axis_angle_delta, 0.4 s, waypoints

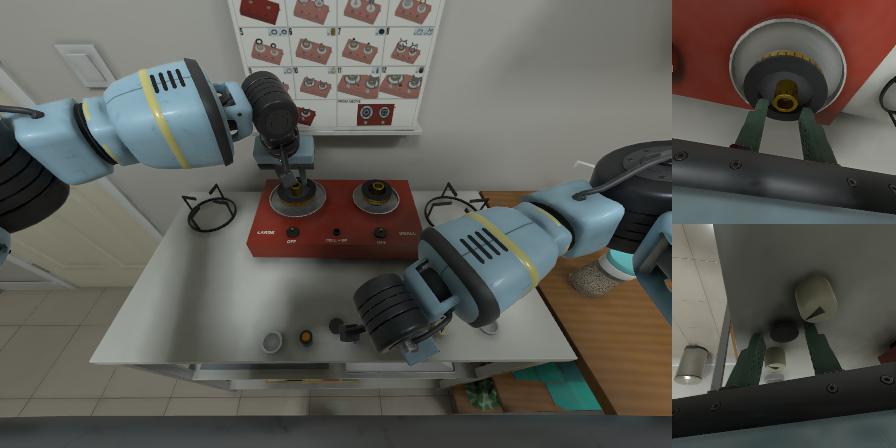R 351 -148 18, 17 -41 -90, 93 37 0, 44. L 651 98 138, 34 -1 -94, 1 100 0, 35. Base. Head 0 50. Camera 219 0 483, 64 0 -76, 0 -100 0

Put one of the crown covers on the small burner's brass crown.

right position: 0.0 0.0 0.0; rotation: 0.15 -0.37 0.92 0.2; gripper: 2.3
left position: 0.0 0.0 0.4; rotation: 0.99 0.12 0.06 0.6; gripper: 4.3
base: 0.0 0.0 0.0
head: 0.0 -0.1
